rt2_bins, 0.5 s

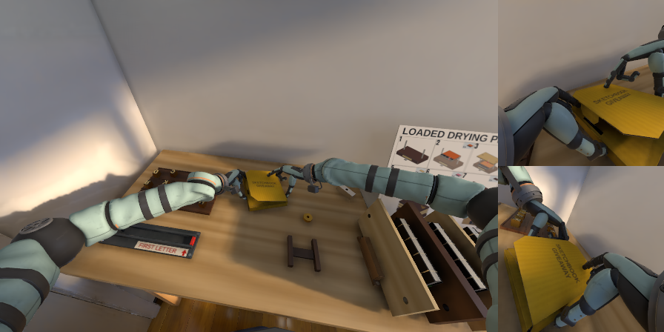R 564 -187 850, 2 43 -90, 83 50 25, 61, tips 13 -11 103, 14 90 103, 5 37 62. L 571 -68 848, 0 -58 -82, -96 22 -16, 52, tips 16 7 103, 12 -79 105, 5 -37 63. Base. Head -8 32. Camera 182 -14 1316, 72 -12 -68, -14 -99 3

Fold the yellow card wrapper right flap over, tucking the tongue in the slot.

0 126 126 128 128 134 118 64 128 128 128 127 127 128 128 128 128 128 134 128 123 128 158 100 128 128 128 129 128 129 128 128 128 128 128 128 128 128
